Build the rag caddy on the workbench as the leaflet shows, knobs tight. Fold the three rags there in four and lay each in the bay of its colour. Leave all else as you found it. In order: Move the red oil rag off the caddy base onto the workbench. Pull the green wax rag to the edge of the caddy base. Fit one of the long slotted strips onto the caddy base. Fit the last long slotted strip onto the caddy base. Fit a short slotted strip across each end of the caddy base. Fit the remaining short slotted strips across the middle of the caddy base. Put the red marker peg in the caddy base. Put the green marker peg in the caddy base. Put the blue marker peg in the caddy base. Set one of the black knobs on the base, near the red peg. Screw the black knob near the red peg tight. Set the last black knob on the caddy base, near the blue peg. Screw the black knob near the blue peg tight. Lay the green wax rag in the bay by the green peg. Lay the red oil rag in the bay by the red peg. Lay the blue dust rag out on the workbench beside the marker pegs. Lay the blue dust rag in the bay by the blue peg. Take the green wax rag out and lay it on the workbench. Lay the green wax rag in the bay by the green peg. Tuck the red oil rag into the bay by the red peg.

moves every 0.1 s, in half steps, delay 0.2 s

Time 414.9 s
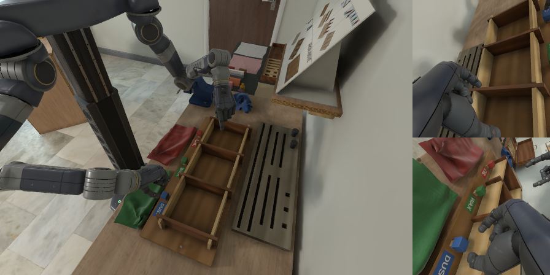C548 R462654334533594492539495592023t515521624i515573626m506543574r490541566l478539559e361601309 L518639402503599489477511597048t515497625i515411626m507457573r490460565l479461559e471639477

R480484496504520504500 L556514531496470496500t500498499i500501499m500500501r500500501l500500501
R480484496504520504500e475484501 L556514531496470496500t500501499m500500501r500500501l500500501
R480484498502520504500 L556514534496470496500t500503499i500496499
R482482500502520504500 L556514536494470498500
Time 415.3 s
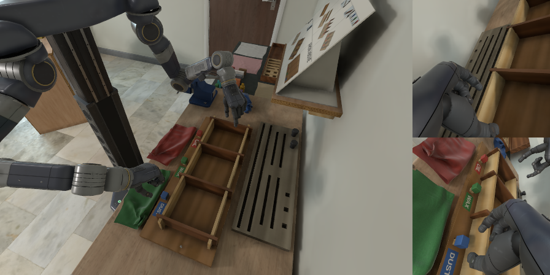C548 R458652333528595490550494586023t515521624i515573626m506543574r490541566l478539559e357600310 L529641407508599487459515590039t515491625i515417626m507457573r490460565l478461559e468640477

R480482501503520505500 L556516536494468498500t500498500i500502500e497502503
R499498507499500499500 L499498507500500500500
R511504512497490497500
L507502507
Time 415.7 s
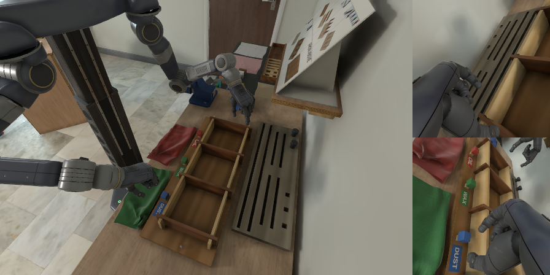C548 R454649330523597489563494577023t515521624i515573626m506543574r490541566l478539559e352597310 L537643411511598487446517582044t515494624i515413625m507457574r490460566l478461560e466641477

hold
hold
hold
Le506492514
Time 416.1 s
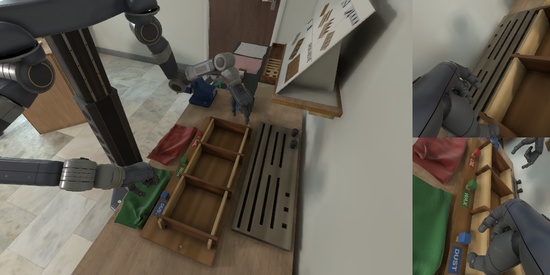C548 R455649332525596489560494580023t515521624i515573626m506543574r490541566l478539559e353597310 L537643412511599487445517582043t515493624i515414625m507457574r490460566l478461560e467641477

Le513482536
L503500503499500499500e519476551
Le522470557
L499498504500500500500
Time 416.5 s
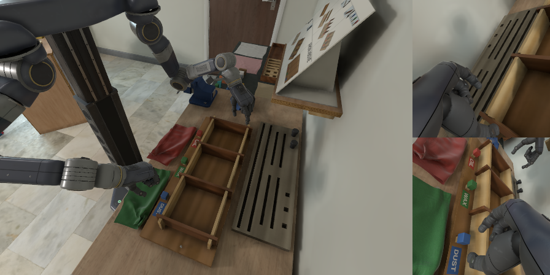C548 R456650332525596489560494580023t515521624i515573626m506543574r490541566l478539559e354597310 L538644412511599487445517582043t515493624i515414625m507457574r490460566l478461560e469638483

hold
hold
R501500501
hold
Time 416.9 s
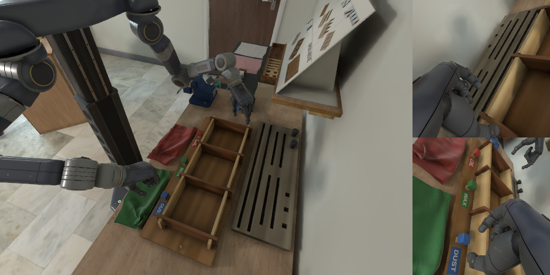C548 R455649332525596489560494580023t515521624i515573626m506543574r490541566l478539559e353597310 L538643412511598487445517582043t515493624i515414625m507457574r490460566l478461560e469638483

hold
R500494503 L497496503
R500484503e503484500 L497484503e499484501
R500470503e501468501 L500468503e499466501
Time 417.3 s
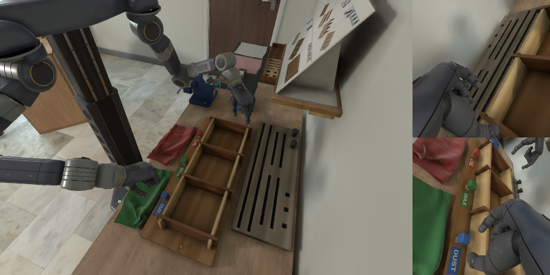C548 R456649332525596489560494580023t515521624i515573626m506543574r490541566l478539559e353597310 L538644412511598487445517582043t515493624i515414625m507457574r490460566l478461560e469638483

R499456501e500458500 L500456503e500456500
R496448502e501454499 L499448501e507454501
R496448502e501454499 L497448500e507456501
R499454501e501458499 L497454500e504458501
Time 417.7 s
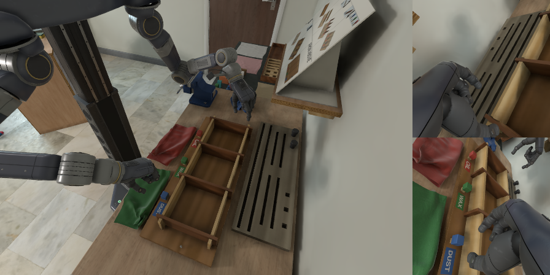C548 R456642332525596489560494580023t515521624i515573626m506543574r490541566l478539559e353588310 L538636412511598487445517582043t515493624i515414625m507457574r490460566l478461560e470629483

R499458501e503462500 L499460501e501460501
R499460501e503462500 L499460501e501460501
R499460501e503462500 L497460503e500460500
R499460501e503460500 L497460503e499460499
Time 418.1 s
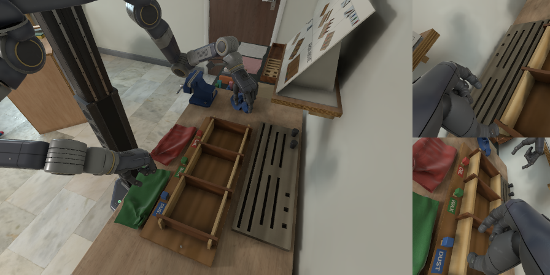C548 R456632332525596489560494580023t515521624i515573626m506543574r490541566l478539559e353579310 L538626411511598487445517582043t515493624i515414625m507457574r490460566l478461560e470620483

R499462501e503460500 L499462501e497460500
R499470501e503464500 L499470501e493462499
R499484501e503478500 L499484501e493476499
hold
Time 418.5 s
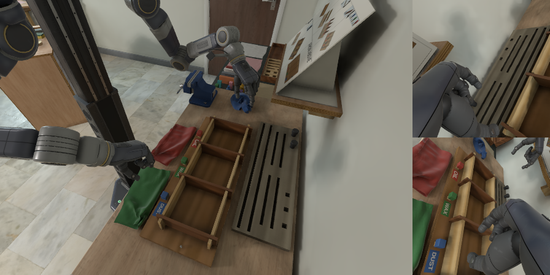C548 R456623332525596489560494580023t515521624i515573626m506543574r490541566l478539559e353570310 L538617412511598487445517582043t515493624i515414625m507457574r490460566l478461560e470611483

hold
hold
hold
hold
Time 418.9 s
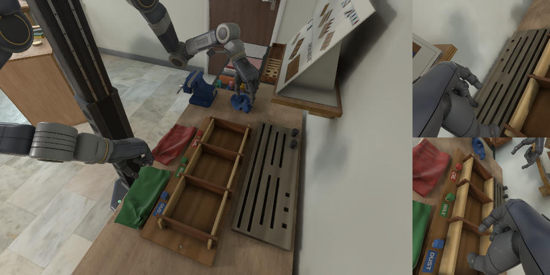C548 R456622332525596489560494580023t515521624i515573626m506543574r490541566l478539559e353570310 L538616412511598487445517582043t515493624i515414625m507457574r490460566l478461560e469610483

Le506492514
Le516478539
Le524464554
Le526456558
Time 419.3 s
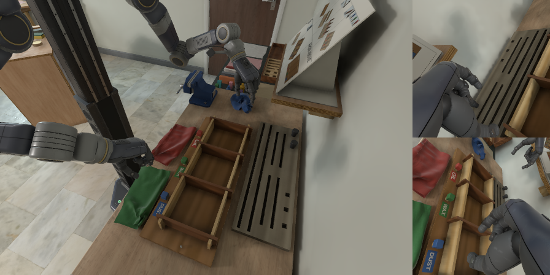C548 R456622332525596489560494580023t515521624i515573626m506543574r490541566l478539559e353569310 L538616411512598487445517582043t515493624i515414625m507457574r490460566l478461560e471608487

Le529450558
Le532446555
R499498501 Le531440552
Le533434548
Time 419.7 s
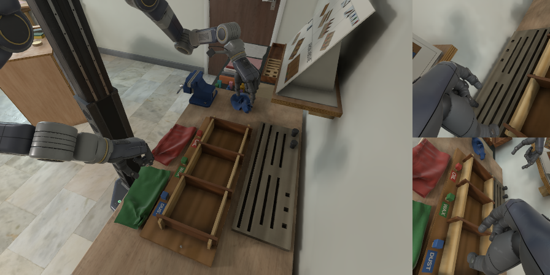C548 R456622332525596489560494580023t515521624i515573626m506543574r490541566l478539559e353569310 L538616412511598487445517582043t515493624i515414625m507457574r490460566l478461560e475600497

Le534428543
Le535424539
Le534422531
Le534420522
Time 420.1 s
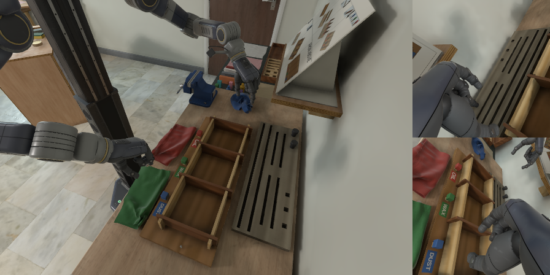C548 R456622332525596489560494580023t515521624i515573626m506543574r490541566l478539559e353569310 L538616412511598487445517582043t515493624i515414625m507457574r490460566l478461560e484582509

Le534416516
Le526430510
hold
hold
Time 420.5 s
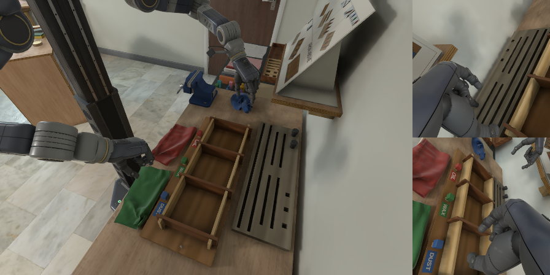C548 R456622332525596489560494580023t515521624i515573626m506543574r490541566l478539559e353569310 L538616412511598487445517582043t515493624i515414625m507457574r490460566l478461560e490565513

hold
hold
R497502500 L499502501
R497514500e503516500 L499512501e503508500
R499528501e501532499 L497528500e503524500
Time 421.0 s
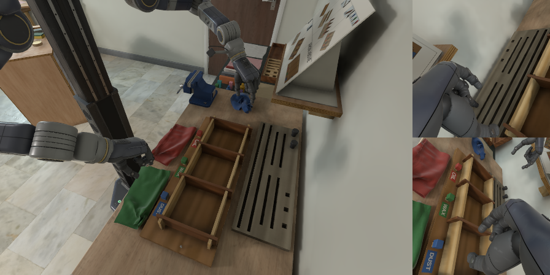C548 R456622332525596489560494580023t515521624i515573626m506543574r490541566l478539559e353570310 L538616412511598487445517582043t515493624i515414625m507457574r490460566l478461560e491564513

R499540501e503542500 L497540500e501540499
R499550501e501546501 L497550500e500548497
R499546501e501544501 L499546501e499546499
R497538500e500540500 L499538501e501540499
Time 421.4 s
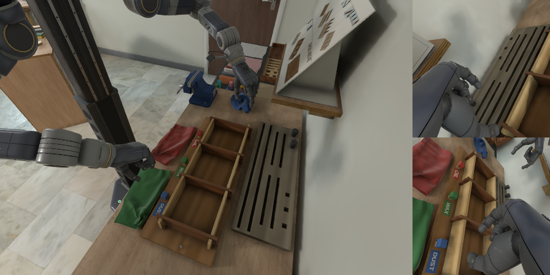C548 R456629332525596489560494580023t515521624i515573626m506543574r490541566l478539559e353578310 L538624412511598487445517582043t515493624i515414625m507457574r490460566l478461560e491572513

R497534500e501538499 L497534503e503536500
R497540503e501542499 L496540502e501542499
R499542501e503542500 L497542500e501544499
R499538501e503540500 L499538501e501540499
